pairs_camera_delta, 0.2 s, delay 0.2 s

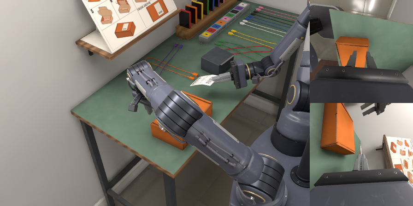R 251 -96 1416, -96 23 13, -26 -80 -53, 0. L -3 37 1283, 20 59 78, -81 -35 47, 28. Base. Camera 1054, -8 -73 -68

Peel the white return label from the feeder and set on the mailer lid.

R: position x=-68 y=+58 z=-47 rotation rx=-0.3 ry=-2.0 rz=-1.9 grip=-1 | L: position x=+0 y=+0 z=+0 | base forward=+0 left=+0 turn_left=+0.0
